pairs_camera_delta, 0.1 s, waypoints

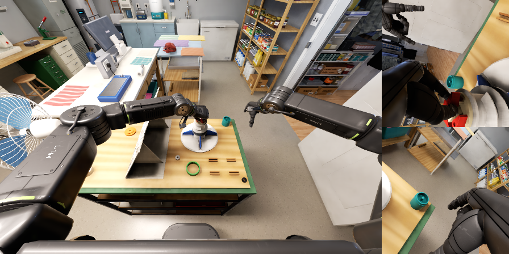R 278 -46 619, 0 66 75, 0 -75 66, 61, tips 13 -11 103, 12 89 104, 6 37 62, -8 34 56, -18 32 50. L 55 -40 670, 2 24 97, -100 6 1, 2, tips 13 -28 105, 13 -49 106, 6 -37 56, -9 -36 49, -18 -34 45. Base. Head 0 49. Camera 667, 0 -66 -75

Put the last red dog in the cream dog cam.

R: position x=+0 y=+0 z=+0 rotation rx=+0.1 ry=+0.2 rz=-0.2 grip=-1 thumb thumb_x=-1 thumb_y=+1 thumb_z=+0 index index_x=+0 index_y=-1 index_z=+0 middle middle_x=+0 middle_y=+0 middle_z=+0 ring ring_x=+0 ring_y=+0 ring_z=+0 little little_x=+0 little_y=+0 little_z=+0 | L: position x=+0 y=+6 z=+7 rotation rx=-0.1 ry=-0.2 rz=-0.3 grip=-2 thumb thumb_x=+1 thumb_y=-8 thumb_z=-3 index index_x=+2 index_y=+9 index_z=-3 middle middle_x=+0 middle_y=+0 middle_z=+0 ring ring_x=+0 ring_y=+0 ring_z=+0 little little_x=+0 little_y=+0 little_z=+0 | base forward=+0 left=+0 turn_left=+0.0 | head pan=+0.1 tilt=+0.0
